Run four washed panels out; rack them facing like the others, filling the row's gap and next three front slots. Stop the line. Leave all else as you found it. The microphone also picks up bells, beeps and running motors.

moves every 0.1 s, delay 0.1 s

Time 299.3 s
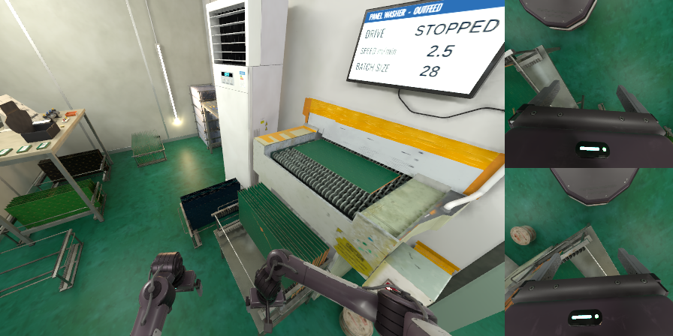C535 R512702303500600500400500494110e578616272 L437686308500600500400500494110e444633217 E497534

E501508
E504525
E507540
E507539
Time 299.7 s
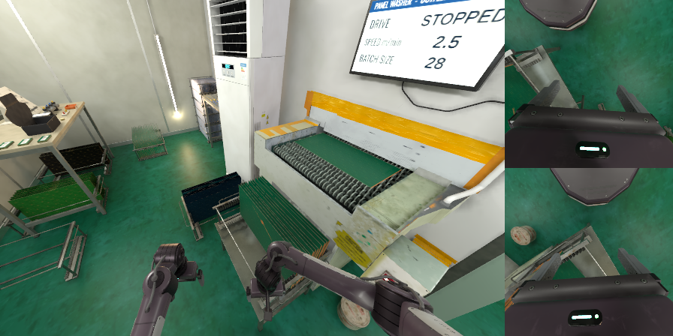C538 R513701303500600500400500495110e579615272 L438685310500600500400500495110e444631219 E497538

hold
hold
hold
hold
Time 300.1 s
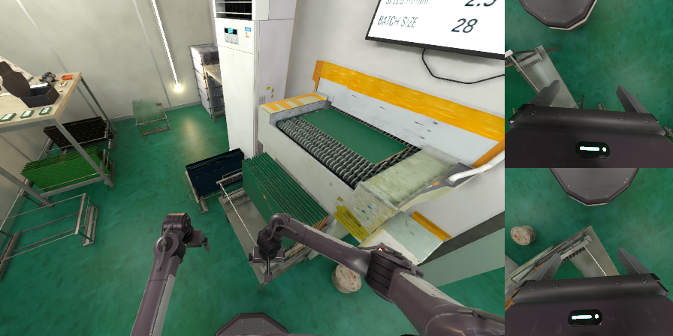C544 R514698304500600500400500497110e580612272 L440682312500600500400500497110e444628221 E498544

hold
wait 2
R499494511505495498460 L495498510507501502460
R498489524510490497460 L489496521513503505460
R499486531512487496460 L486494526516504507460
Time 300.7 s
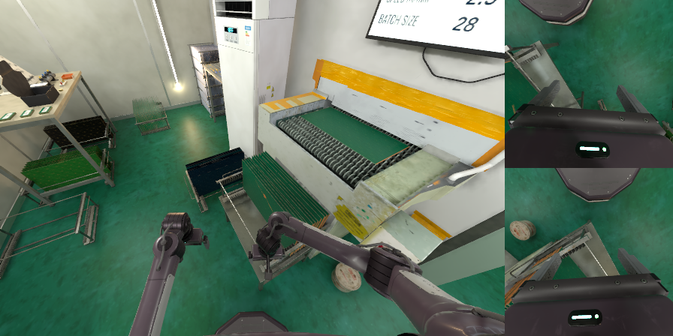C545 R514696308502600505400502492110e580611272 L438681315498600507400498498110e443628221 E498544

R502484533513486494500 L485494528517503507500
R509481534513486493460 L484493527517503507500
R516479533512487492460 L483491525517504508460
R525476533512487490460 L482489524516504509466
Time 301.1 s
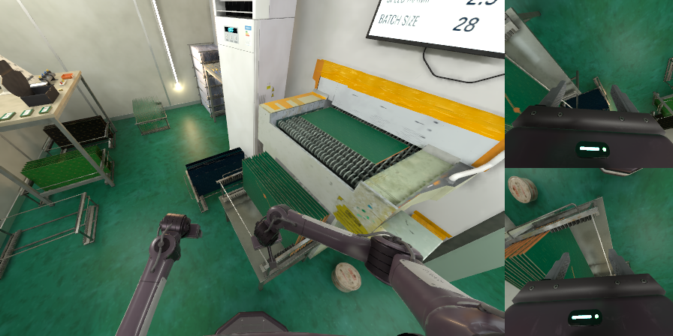C545 R517689323508597525405515473070e581607277 L431679327488594531401487501079e434627220 E498544

R532473532511487489460e518478512 L481488523516504510500
R538470530510488488460e521475510 L481487522516505510500
R543469528509489487466e523476506 L481487521515505510500
R545468525507490486500e524476504 L481486519515504511500
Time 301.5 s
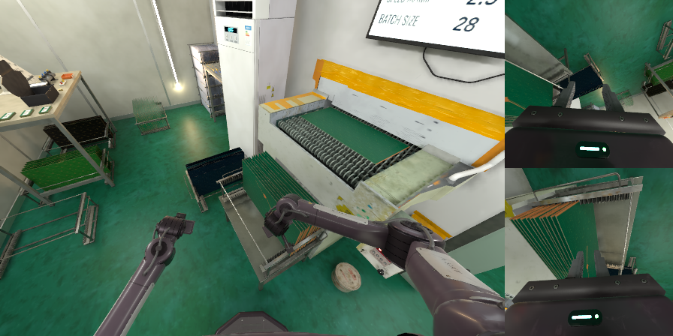C545 R531677337518589542416536459013e589597282 L423674338477581553404471503052e420624219 E498544

R546467522506491486500 L482484517515505511500
R546465519506492487500 L483483516514505511500
R547464517505492487500 L483483514514505511500
R547462516505493486500 L484482513514506511500
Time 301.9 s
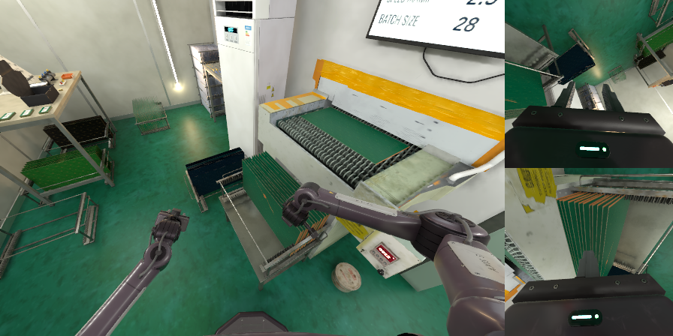C545 R552662346528580553432556453000e600587282 L415667346470563571411455502052e408619221 E498544

R546461514505494486500 L486481512514507511500
R544460512504495486500e520476492 L488481511515507510500
R543459510503495486500e518475491 L489481510515507510500
R542457508503496486500e518477489 L491480509514508509500
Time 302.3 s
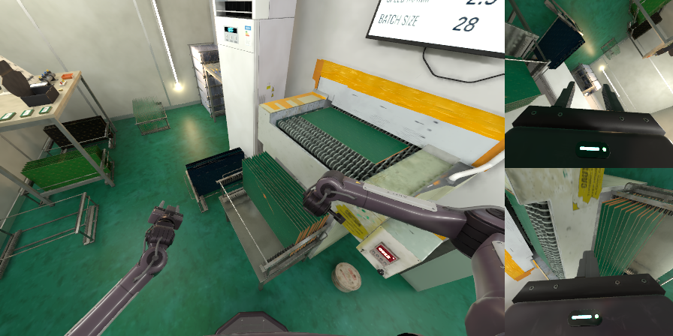C545 R572645353539569561450571451000e610576277 L409659352470541586419441499052e402616221 E498544

R542456507503496487500 L493480507514509509500
R541455506503497487500 L495479505514509508500
R540453505503497486500 L497479504514510507500
R538452503503498486500 L499479503514510507500
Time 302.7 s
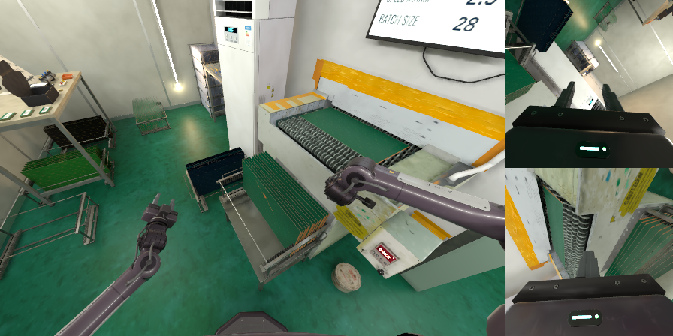C545 R590625356548557567469582452000e619566270 L406650355478518596427431496052e398613221 E498544

R537451502503498487500 L501479501514511507500
R536450501502499487500 L503477499514511506500
R535450499502500487500 L504477497513511506500
R534449497503500488500 L506476495513511506500
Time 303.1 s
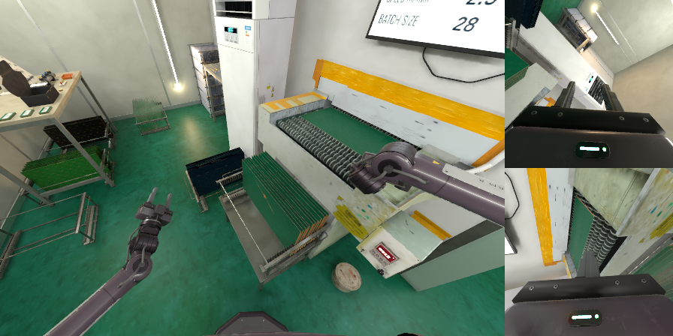C545 R606603357556544570487588454000e625559260 L407641356494496600434426493052e394610221 E498544

R533448496503500489500 L507476494514512506500
R532448494502501489500 L509476491514511506500
R531448493502501489500 L510475489514511507500
R531449492503502490500 L511476488514511507500
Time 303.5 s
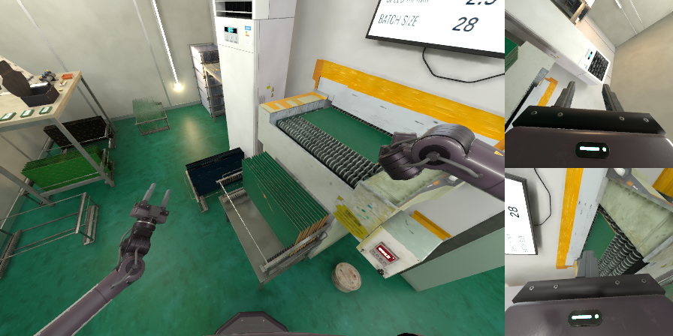C545 R621581356563532570503590457000e629554250 L410630353512476596439421488052e391607221 E498544

R531448490503502492500 L511476486514510507500
R530447489503503493500 L512477484514510508500
R530448487504503493500 L512478482514509508500
R529449486504503494500 L512480483514508507500
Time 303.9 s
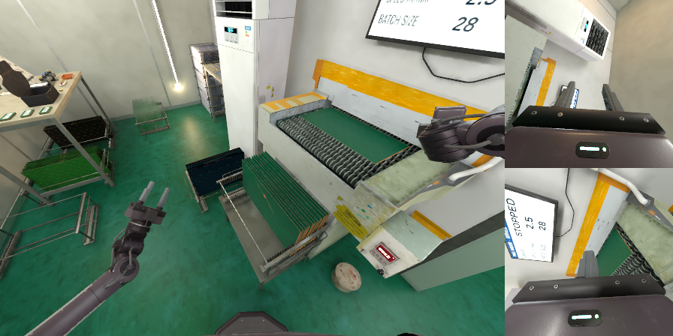C545 R635558352569521569512591460000e631552240 L415620347530459586447418480052e389605222 E498544

R530449484505503495500 L511483484512507506500
R529451482505503496500 L506490490507505503500
R529451481506503497500 L501497496502502501500
R529451480506503498500e500504490
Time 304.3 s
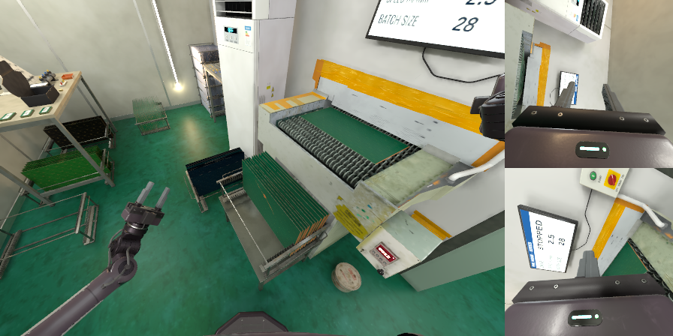C545 R648536345573511567517593466000e631551232 L419615341541450577450418473052e388604222 E498544

R530451479507503499500
R530452478508502500500
R530454476509502500500
R529454474509501501500
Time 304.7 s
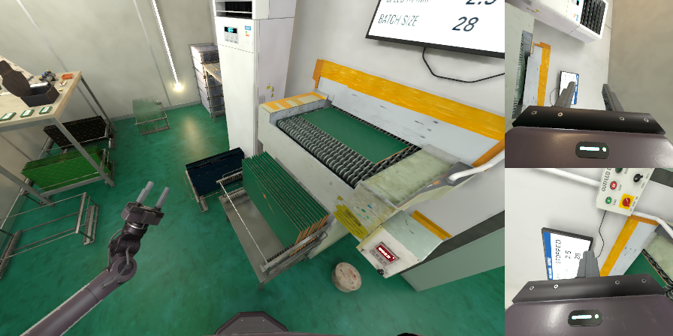C545 R662515336576504565516596476000e631552228 L419615342541451577450417473052e388604222 E498544

R529455474510501502500
R527460477509501501500
R522467481508501501500
R511481489
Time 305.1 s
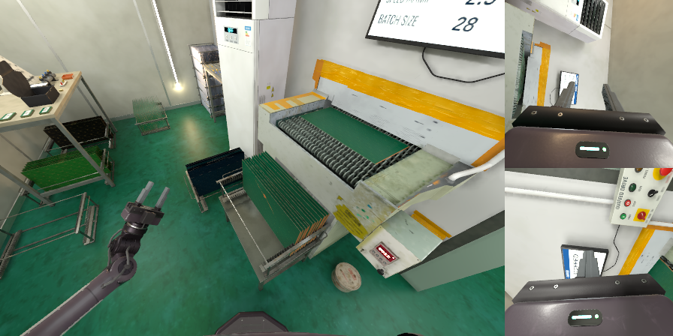C545 R675497326577497564514598488000e631553226 L419615342541451577450417473052e388604222 E498544

R502493495502500500500
hold
hold
hold
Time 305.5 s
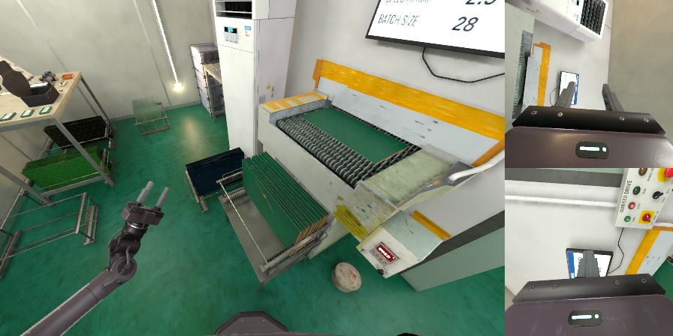C545 R677494325577495564513599491000e631553226 L419615342541451577450417473052e388604222 E498544

hold
L499499498
R498498498 L499498498
hold
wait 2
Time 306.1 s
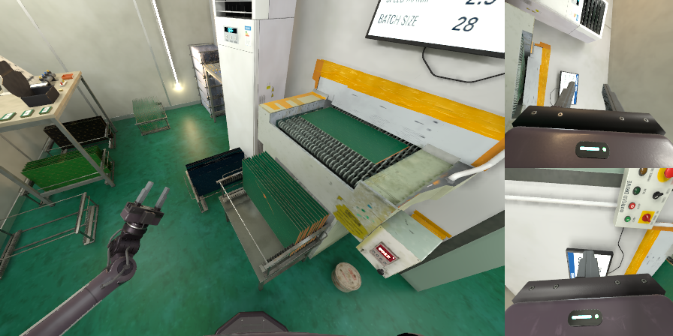C545 R676494324577495564513599491000e631553226 L419614341541451577450417473052e388604222 E498544

R499500499 L499500499
R499502499e500504502 L499503499
R499507498e500510502 L499508499e500508502
R499513498e500515502 L500513499e500514502
R499518499e500518501 L500518499e500519501
